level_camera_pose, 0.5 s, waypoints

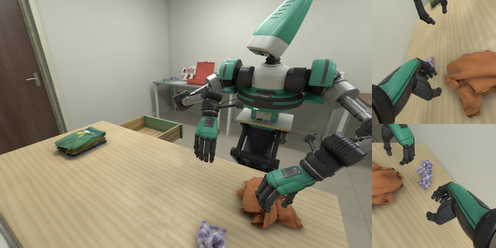R 87 339 529, 0 100 0, -22 0 -98, 39, tips 15 20 124, 21 74 125, 4 74 125, -12 74 122, -28 77 109. L 251 396 369, 0 100 0, 98 0 -18, 37, tips 15 -21 124, 21 -73 126, 4 -73 125, -12 -74 122, -28 -76 110. Base. Camera 1286, 0 38 92, 100 1 0
R522585382500600500478500402039t500500500i500500500m500500500r500500500l500500500 L563599342500600500598500482037t500500500i500500500m500500500r500500500l500500500 B500500500

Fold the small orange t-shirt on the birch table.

R522585382500600500479500402039t501500500 L565600345500600500589500454028t500496500i500503500m500503500r500503500l500503500
